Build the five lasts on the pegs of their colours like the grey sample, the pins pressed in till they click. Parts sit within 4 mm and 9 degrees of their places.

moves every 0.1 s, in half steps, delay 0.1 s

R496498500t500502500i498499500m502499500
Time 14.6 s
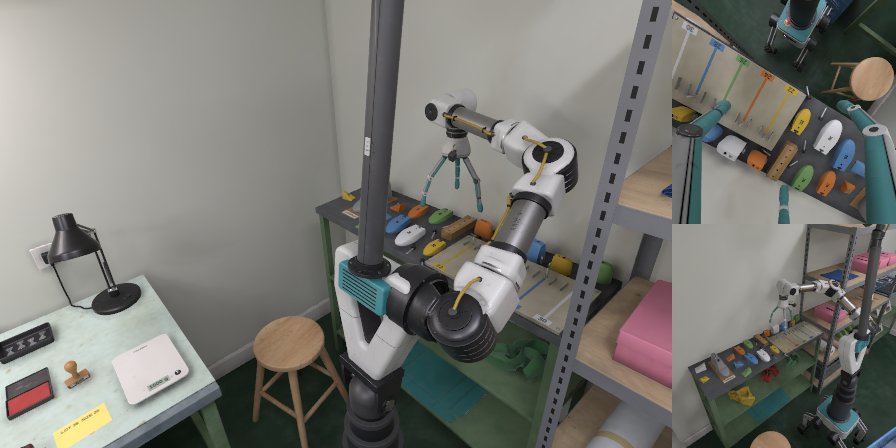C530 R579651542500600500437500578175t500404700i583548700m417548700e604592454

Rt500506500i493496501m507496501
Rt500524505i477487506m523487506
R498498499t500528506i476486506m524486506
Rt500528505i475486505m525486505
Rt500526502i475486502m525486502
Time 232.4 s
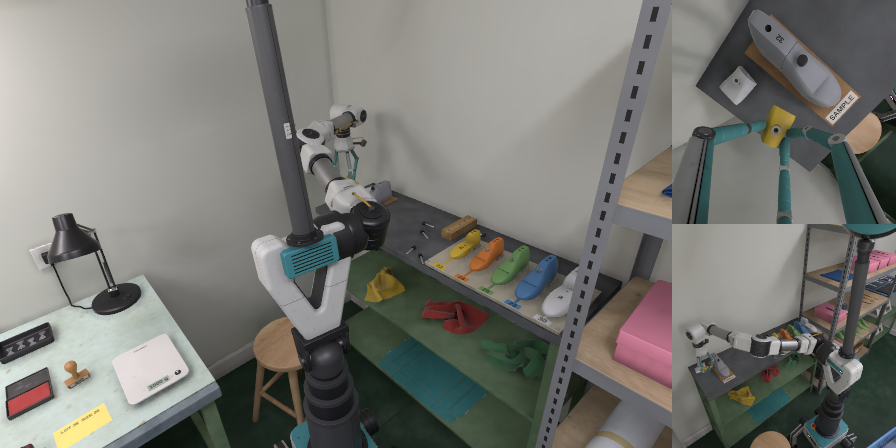C530 R500681661501600501429502430024t500463700i508505700m494505700e466607571

R590460382500550500500
R592466377498552499500
R594472377498552499500e483470472
R595478375498552499500e491474479
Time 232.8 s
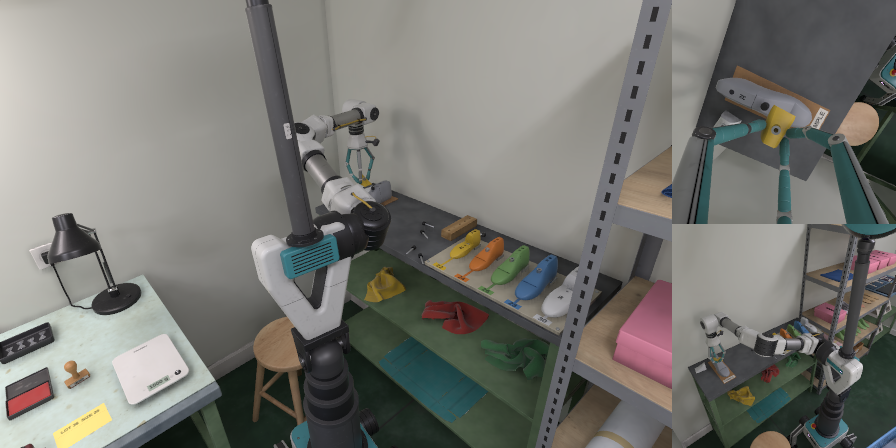C530 R514675644501600501413501451024t500463700i508505700m494505700e461601565

R595486375498552499500e494478483
R595490374498554499500e502482490
R595494375498554499500
R596494376498554499500
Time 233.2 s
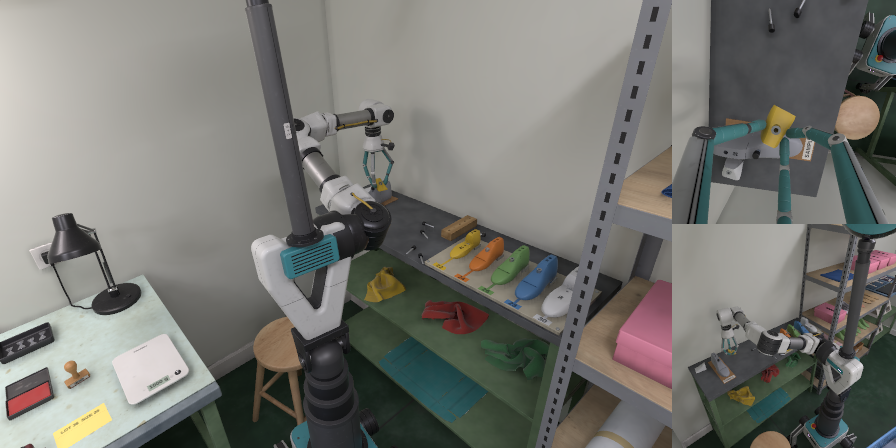C530 R531673622501600501402501481024t500463700i508505700m494505700e460597561

R597496374498554499500
R597498374498554499500
R595498374498554499500e533488515
R595498374499554497500e542486518
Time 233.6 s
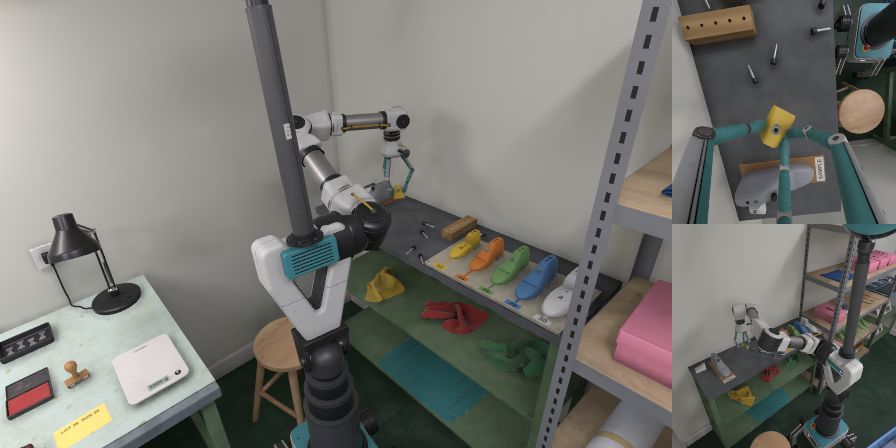C530 R545673606501600500400501506024t500463700i508505700m494505700e463595562

R595500375499554497500e550486521
R596504376499552497500
R594514377498552499500
R593524379498552499500
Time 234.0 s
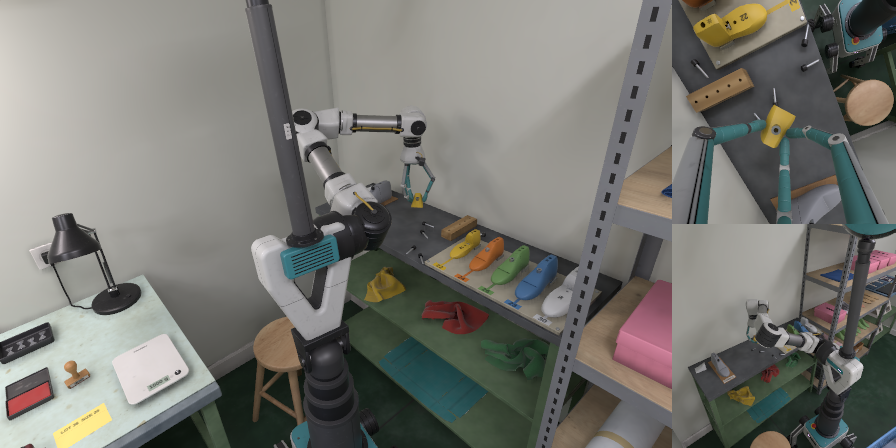C530 R562674585501600500407501538024t500463700i508505700m494505700e471592565

R591536380498552499500
R590544382499550497500e591510543
R588552388499548497500e600512542
R582554392499546497500e604512537
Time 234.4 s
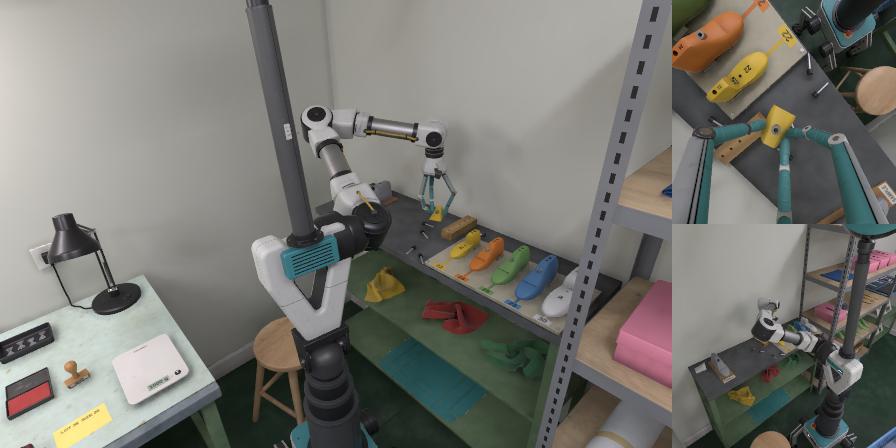C530 R575679569501600499419501559024t500463700i508505700m494505700e484593571

R573550404499542497500
R562542417499534497500
R545530438499526497500
R530522454498518499500
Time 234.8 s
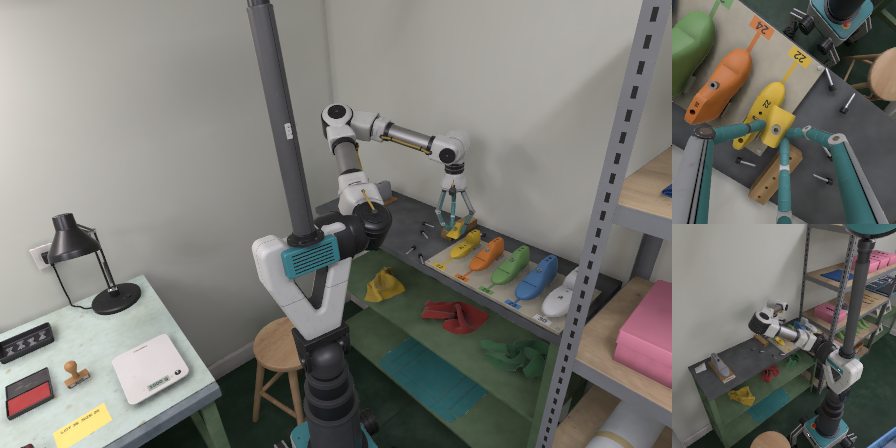C530 R586687555502600499434502575024t500463700i508505700m494505700e498594576

R517512472
hold
hold
hold
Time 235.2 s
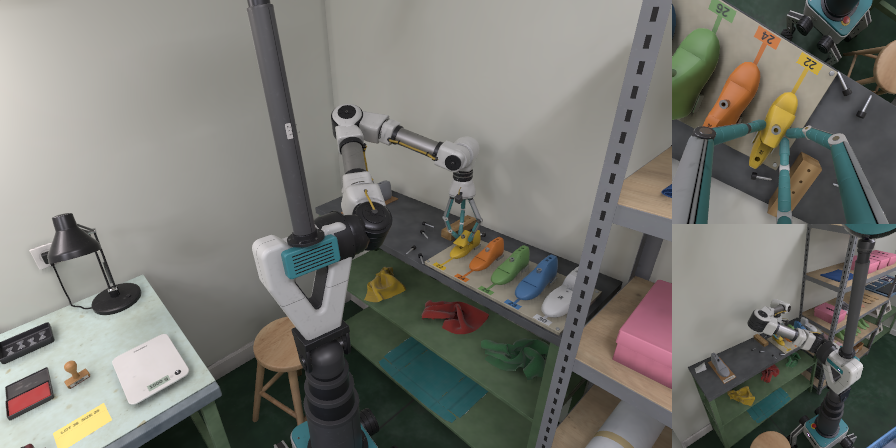C530 R589690550501600498439503579024t500463700i508505700m494505700e502595577

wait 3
R503502499499502502500
R506508502498502506500
R511518506496504509500
R514524509495504513500
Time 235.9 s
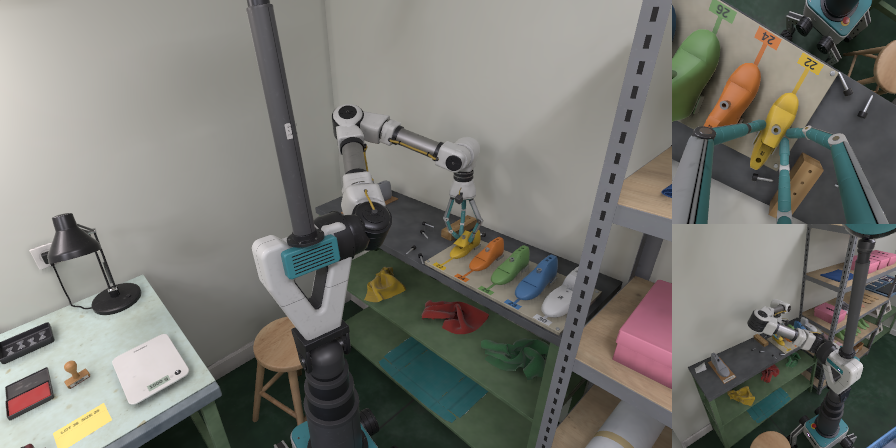C530 R590691551500600497439503579024t500463700i508505700m494505700e504596577

R514522509498504512500
R512518509
R507512505
hold
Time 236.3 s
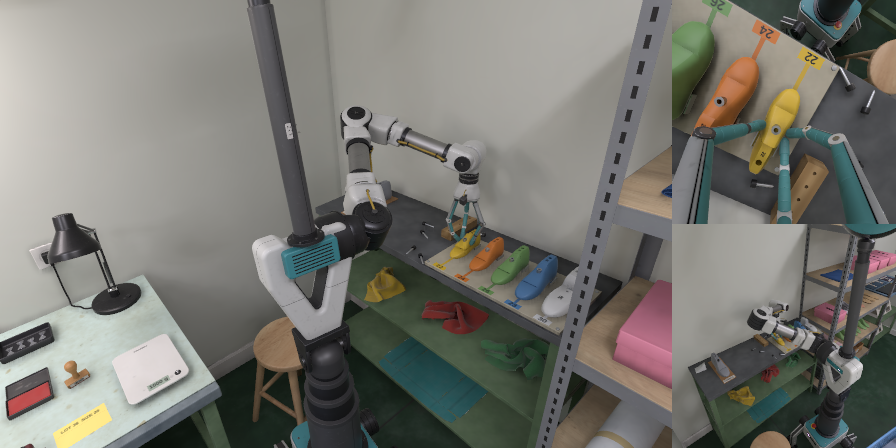C530 R592694552494600495441500581024t500463700i508505700m494505700e509597578

hold
hold
Rt500494500i503502499m497502499
Rt500493500
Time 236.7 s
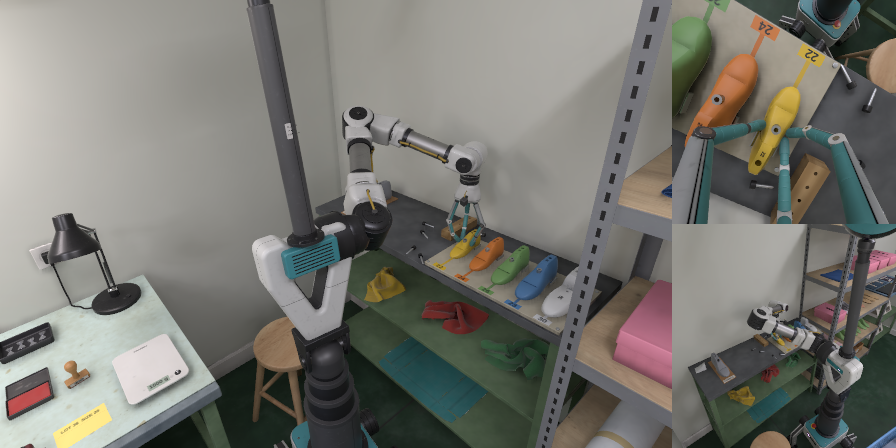C530 R592695553494600495441500581025t500462700i509505700m494505699e509597578

Rt500493500
Rt500497500i504503500m496502500
R500498496t500501500i505503500m495502501
Rm495502501
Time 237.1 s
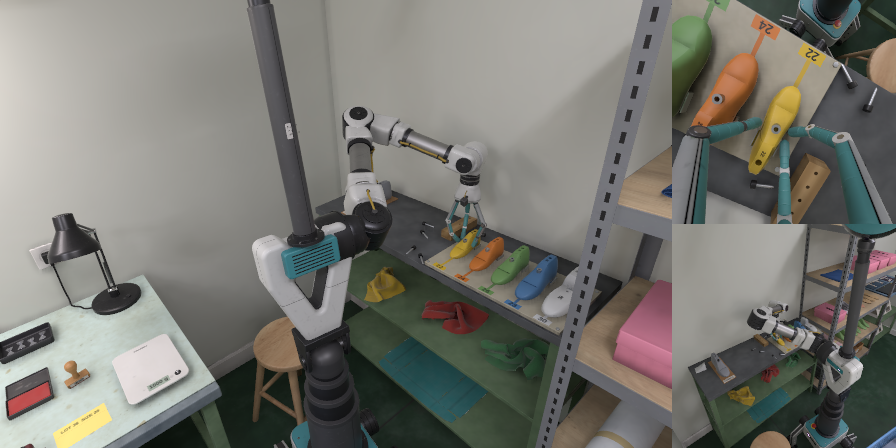C530 R592695553494600495441500581037t500455700i514508699m489507699e510598578

Rt500502500i504502500m495502501
Rm496502500
hold
hold
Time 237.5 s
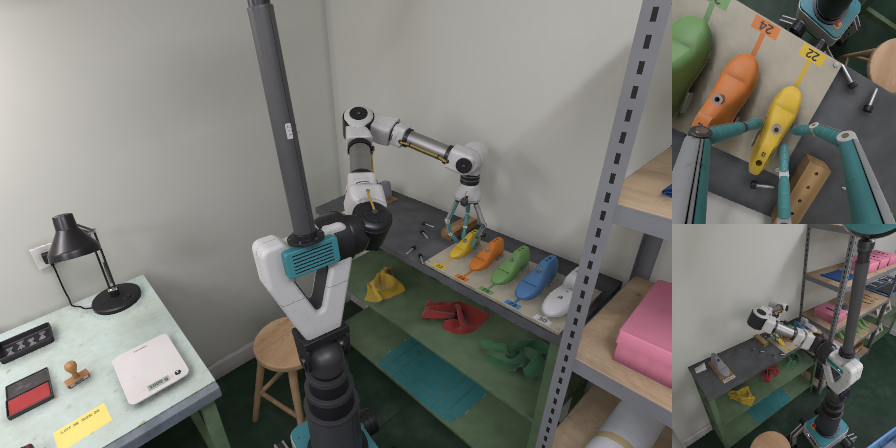C530 R592695553494600495441500581042t500457700i517510699m483510699e510598578

R499492497
R499486497
R501468498500498500500
R502454501502494501500
R507444505504480501500
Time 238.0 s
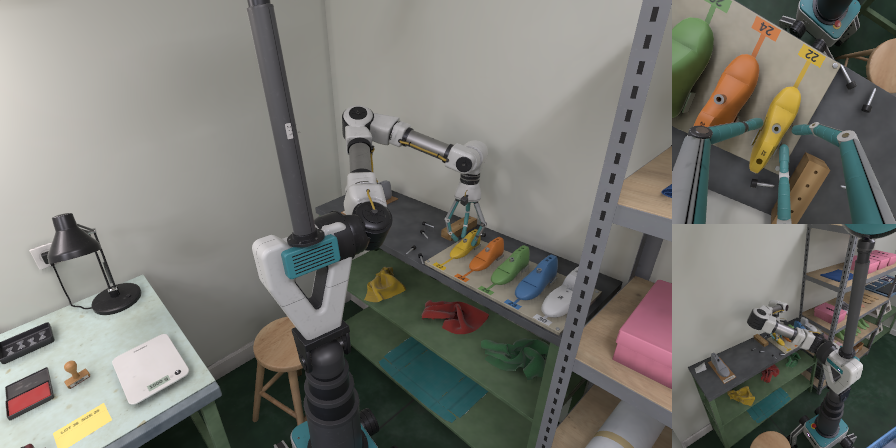C530 R592692553494600495440500580042t500457700i517510699m483510699e509596578

R514444509507464503500
R520452514512446502500
R526460516516432502500
R529470520519422501500e544440459
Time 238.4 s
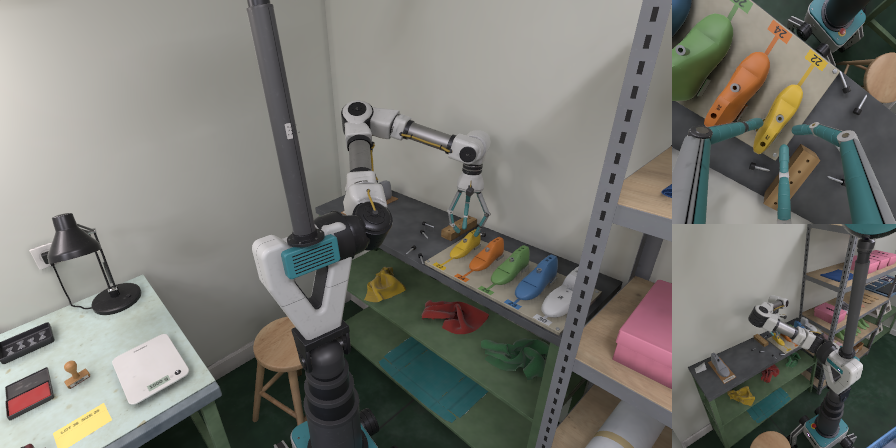C530 R595684555493600499423495563042t500457700i517510699m483510699e511590574

R533478521520418499500
R532486523520418497500
R533492521520418497500
R532496523521418495500
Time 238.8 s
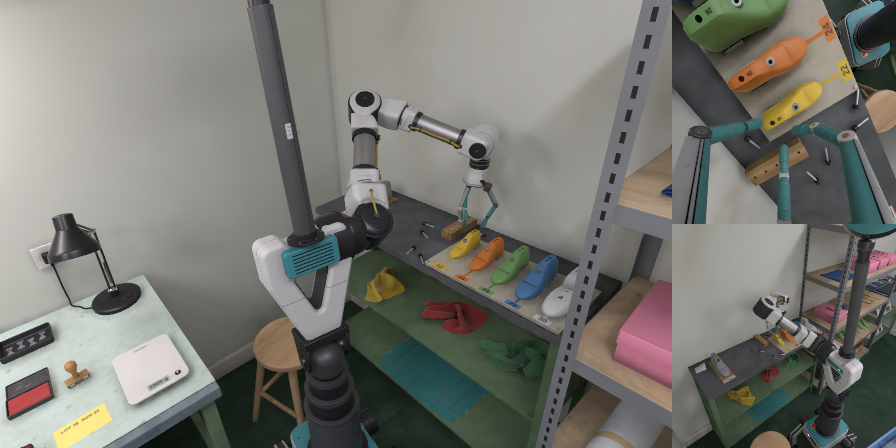C530 R599682559493600506405491529042t500457700i517510699m483510699e518581567

R533498521522418493500
R533500521521418491500
R532506523521418489500
R532520523522418487500e555492478
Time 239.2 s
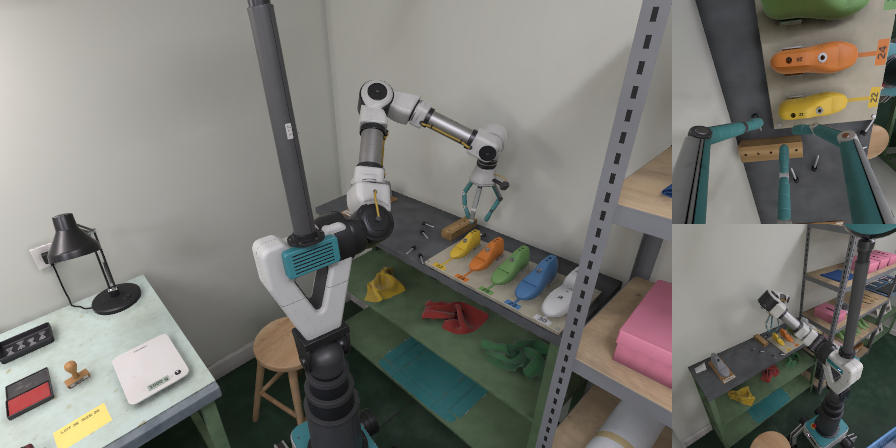C530 R605682564491599514402495479042t500457700i517510699m483510699e525574560

R530538522522418487500e563506487
R530558522521422484500e561528508
R528568521521428484500e566530508
R524562516518442487500e559530508
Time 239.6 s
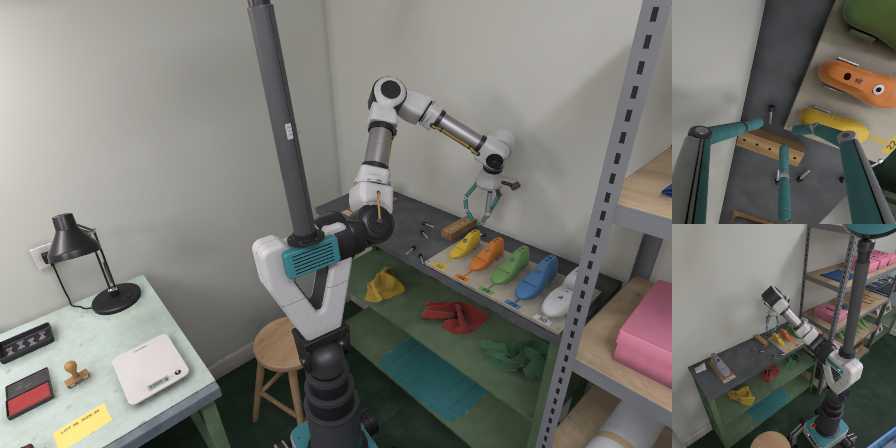C530 R609688568490597521417504444042t500457700i518510699m483510699e534576559

R516548508512456490500e545530511
R509528504507474492500e528524511
R504512501504486495500e515518510
hold
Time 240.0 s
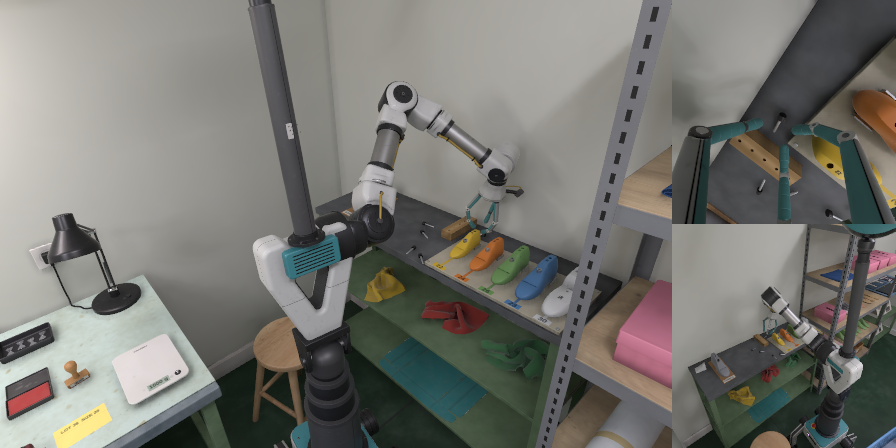C530 R612696570490596525433512426042t500457700i518510699m483510699e539579560

R499498497
hold
hold
hold
Rt500512500i486492499m514492498
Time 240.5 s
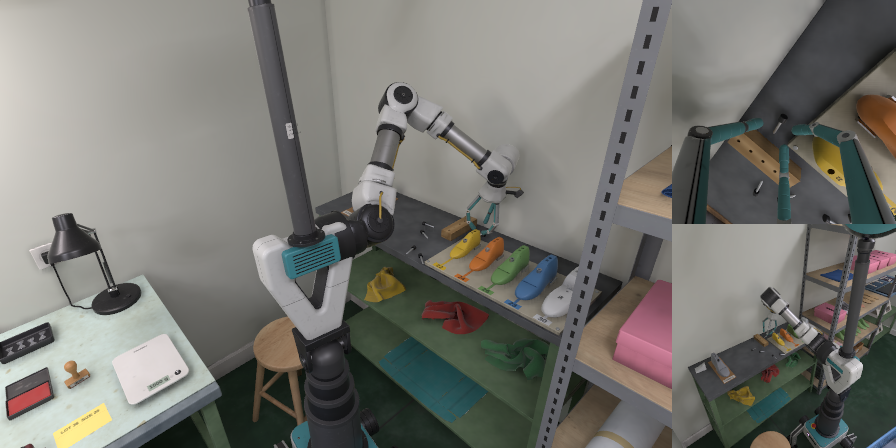C530 R612696570490596525434513426042t500457700i518510699m483510699e539579560

hold
Ri488493499
hold
Rm502499500
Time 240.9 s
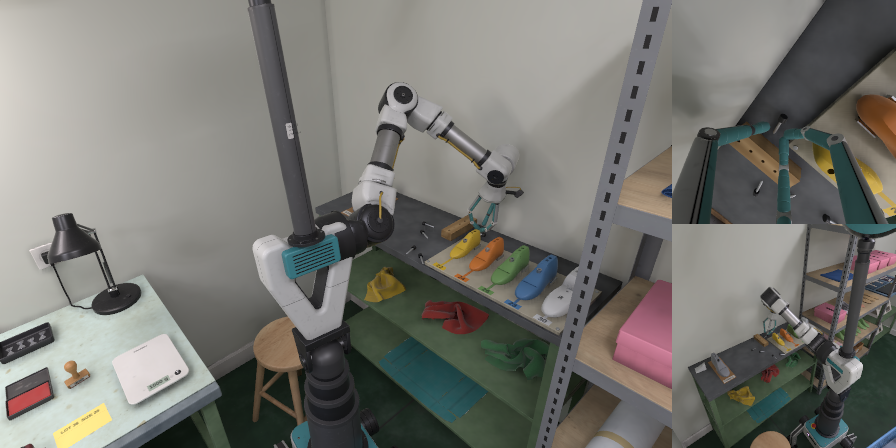C530 R612696570490596525434513426016t500469700i505503699m495502698e539579560

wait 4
R504498495
R507500492
R512510492502500501500
R512520490
R511532494
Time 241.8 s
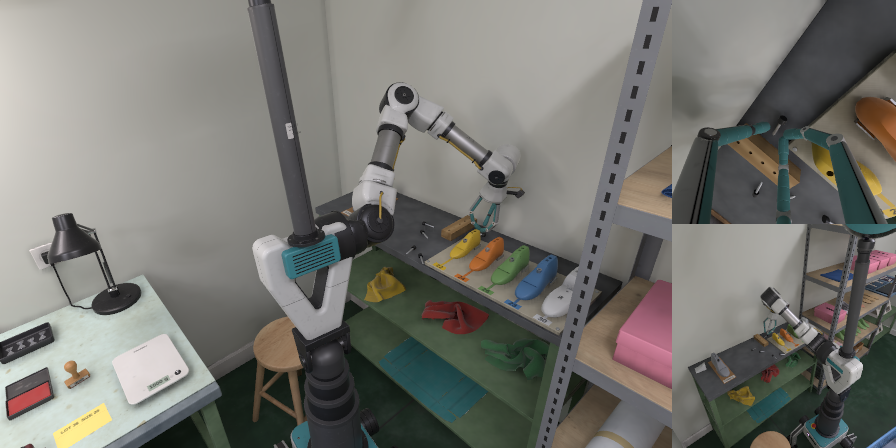C530 R613697570490596525434513426016t500469700i505503699m495502698e541580560

R507538494
R503532497
R501524498
R501512498
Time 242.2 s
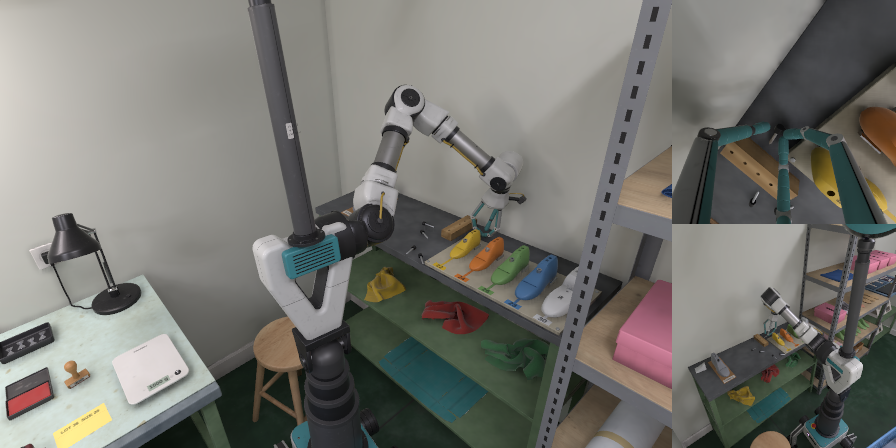C530 R614703569490596526434513426016t500469700i505503699m495502698e544582560

hold
hold
hold
R499498497
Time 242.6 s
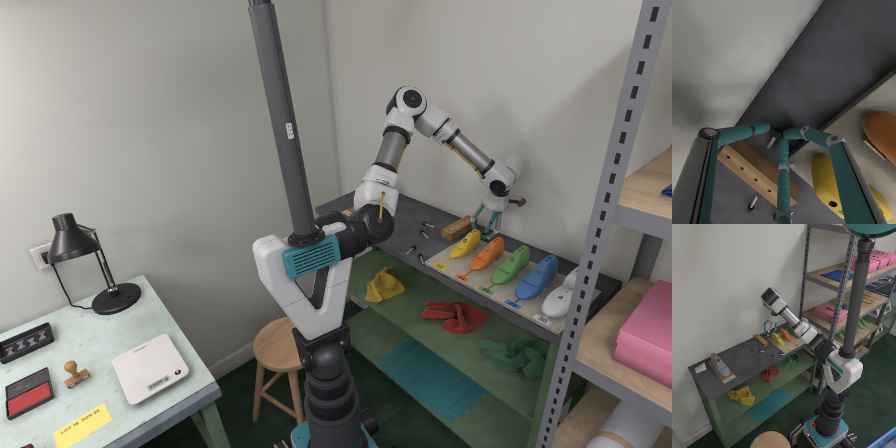C530 R615704570490596526434513426016t500469700i505502699m495502698e545582560

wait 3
R499498497
hold
hold
Rt500507500
hold
Rt500507500
Rt500508500
